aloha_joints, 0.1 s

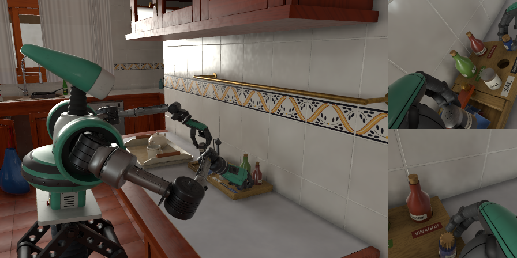R joints 64 35 -68 95 19 -70 115, 643 -96 52, 42 41 -81, 74 -67 4, 45, tips 15 17 124, 24 76 125, 7 76 125, -10 40 65, -21 39 57. L joints 86 54 -73 95 82 -53 4, 601 166 156, 12 -10 -99, -79 59 -16, 24, tips 15 -26 124, 24 -64 125, 6 -64 125, -10 -43 56, -22 -42 51. Torso joints 263. Base. Camera -87 -1137 591, 43 87 -23, 90 -45 -1
[1.493, 0.944, -1.279, 1.651, 1.438, -0.918, 0.062, 0.25, 0.015, -0.026, 0.124, 0.024, -0.064, 0.125, 0.006, -0.064, 0.125, -0.010, -0.043, 0.056, -0.022, -0.042, 0.051, 1.119, 0.606, -1.187, 1.655, 0.325, -1.220, 2.008, 0.47, 0.015, 0.017, 0.124, 0.024, 0.076, 0.125, 0.007, 0.076, 0.125, -0.010, 0.040, 0.065, -0.021, 0.039, 0.057, 0.263, 0.000, 0.000, 0.000]

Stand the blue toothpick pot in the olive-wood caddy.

[1.493, 0.944, -1.278, 1.652, 1.438, -0.918, 0.062, 0.09, 0.016, -0.047, 0.118, 0.022, -0.053, 0.122, 0.006, -0.055, 0.122, -0.010, -0.042, 0.056, -0.022, -0.042, 0.051, 1.119, 0.606, -1.187, 1.656, 0.325, -1.220, 2.009, 0.47, 0.015, 0.017, 0.124, 0.024, 0.076, 0.125, 0.007, 0.076, 0.125, -0.010, 0.041, 0.065, -0.021, 0.038, 0.059, 0.263, 0.000, 0.000, 0.000]
